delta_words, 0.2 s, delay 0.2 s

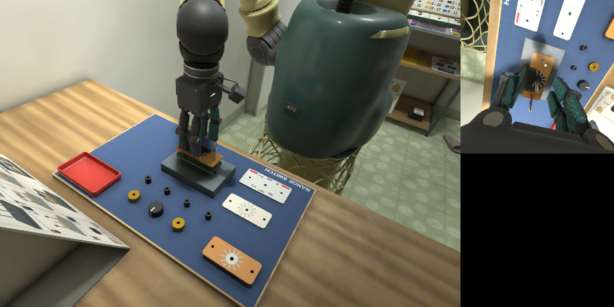R -32 373 475, 0 100 0, -52 0 -85, 54. Camera 1291, 6 65 76, 100 -10 0

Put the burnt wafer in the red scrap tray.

R down 26 away 1
